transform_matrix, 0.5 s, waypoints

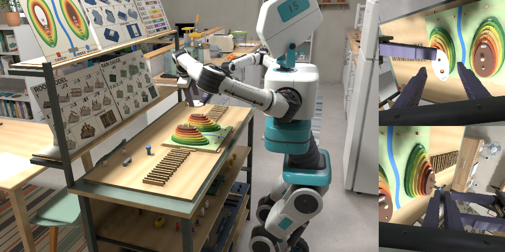R 448 -24 1062, 31 82 -48, 3 49 87, 9. L 482 10 1086, -3 -49 -87, 5 87 -50, 66. Base. Camera 8 1482 1574, 30 -88 -38, -95 -31 -4
right matrix: -0.950 0.027 0.312 0.448 0.284 0.495 0.821 -0.024 -0.132 0.869 -0.478 1.062; gripper: 0.009
left matrix: -0.998 0.050 -0.034 0.482 0.061 0.867 -0.494 0.010 0.005 -0.496 -0.869 1.086; gripper: 0.066
base: 0.000 0.000 0.000

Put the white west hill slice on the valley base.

right matrix: -0.950 0.027 0.312 0.447 0.284 0.496 0.821 -0.024 -0.132 0.868 -0.478 1.062; gripper: 0.000
left matrix: -1.000 0.002 -0.031 0.476 0.017 0.872 -0.489 -0.006 0.026 -0.489 -0.872 1.062
